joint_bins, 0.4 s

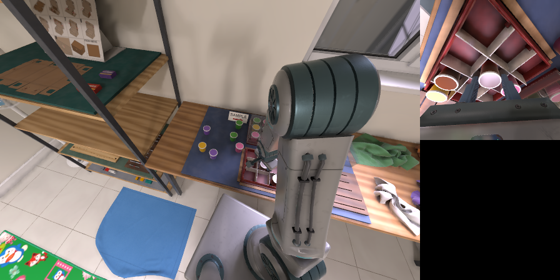R joints -53 25 -32 141 -17 8 74, 408 96 76, 27 -16 -95, 53 85 0, 45. Torso joints 502. Base. Camera -11 186 724, 52 28 -81, 48 -88 0

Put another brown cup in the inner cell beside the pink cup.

129 130 129 128 129 127 128 100 128 128 128 128
